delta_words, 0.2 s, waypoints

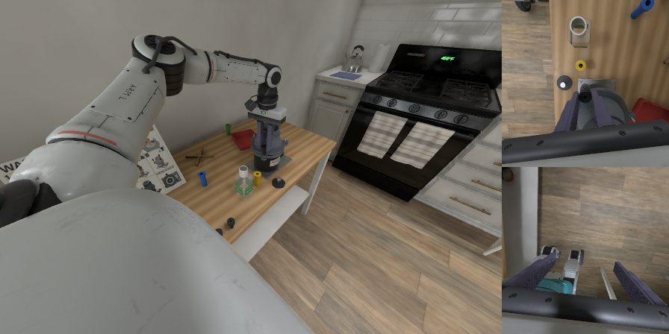R 315 209 -55, 0 100 0, 71 0 -71, 128. L 56 390 559, 1 100 1, -83 0 56, 27. Base. Head 45 42. Camera 564, 0 67 74, 100 0 0

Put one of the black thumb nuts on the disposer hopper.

R near 1 L down 2 ccw 1 open 8 B500500500 E497501
